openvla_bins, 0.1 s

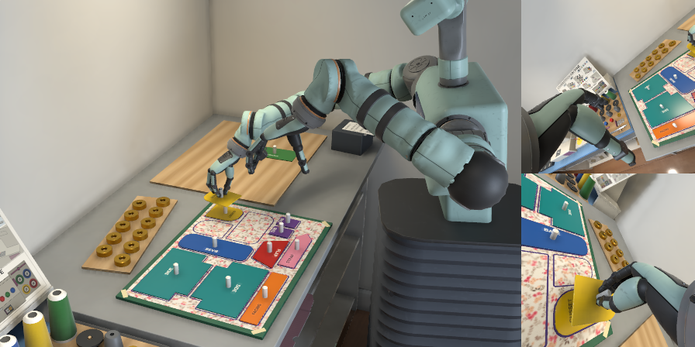R -106 49 1715, 0 89 45, -95 14 -28, 5, tips 13 31 105, 20 49 106, 6 49 106. L 34 -11 1178, 0 90 44, 99 5 -10, 81, tips 13 10 103, 18 -89 104, 3 -90 105. Base. Camera 885, 0 -90 -44

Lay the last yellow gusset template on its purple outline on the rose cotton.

122 139 114 128 119 123 0 128 128 128 128 128 128 128 128 128 128 128 128 128 128 128 255 128 128 128 128 128 128 128 128 128 128 128 128
